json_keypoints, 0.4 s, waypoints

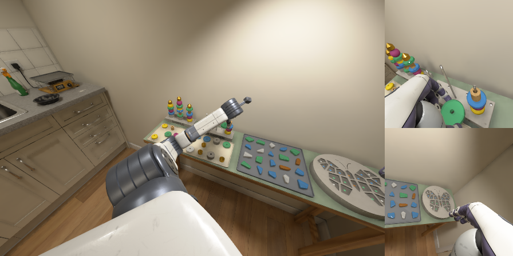R 477 31 424, 0 0 -100, 100 0 0, 96, tips 15 -12 123, 21 106 124, 4 106 125, -13 107 122, -28 104 102. L 525 511 149, 33 -1 -94, -2 -100 0, 27, tips 15 -17 125, 15 -73 126, 7 -44 65, -10 -42 58, -22 -41 53. Base. Head 63 40. Camera 89 76 608, 35 68 -64, 89 -46 0
{"right": {"points": [477.1, 30.9, 543.7, 419.1, 30.9, 423.7, 535.1, 30.8, 423.7], "thumb": [14.9, -12.0, 123.1], "index": [21.1, 105.6, 124.2], "middle": [3.9, 106.3, 125.3], "ring": [-12.5, 106.7, 121.6], "little": [-28.1, 104.4, 102.2]}, "left": {"points": [485.8, 512.0, 261.8, 524.8, 487.7, 148.6, 525.6, 534.3, 148.4], "thumb": [15.3, -17.1, 124.5], "index": [15.3, -73.3, 125.7], "middle": [6.6, -44.0, 65.4], "ring": [-10.1, -42.2, 58.3], "little": [-21.7, -40.7, 52.8]}, "base": [0.0, 0.0, 0.000], "head": [1.094, 0.694]}

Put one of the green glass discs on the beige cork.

{"right": {"points": [477.3, 30.8, 543.5, 419.2, 30.8, 423.5, 535.2, 30.7, 423.4]}, "left": {"points": [543.3, 534.4, 292.4, 583.0, 517.4, 179.3, 583.6, 549.6, 179.3], "thumb": [16.2, -25.9, 123.4], "index": [16.0, -63.6, 124.0], "middle": [6.6, -44.5, 64.1], "ring": [-10.2, -43.2, 56.4], "little": [-21.5, -41.2, 52.1]}, "base": [-0.1, -0.2, 0.000], "head": [1.092, 0.693]}
